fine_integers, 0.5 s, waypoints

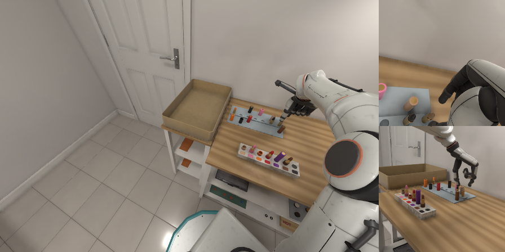R 764 208 92, -1 1 -100, 98 -18 -1, 24, tips 22 35 177, 21 99 178, 9 61 105, -14 57 93, -31 55 84. Base. Camera -3 214 611, 46 47 -75, 72 -70 0
76386,20822,9211,-24071,-20009,74,2370,2164,3493,17686,2146,9860,17826,928,6127,10480,-1384,5736,9343,-3064,5513,8422,0,0,0

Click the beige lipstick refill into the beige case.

76435,20830,8253,-24093,-20053,22,1531,2164,4093,17686,2146,9260,17826,917,6160,10498,-1389,5756,9335,-3039,5505,8421,4,-12,-1
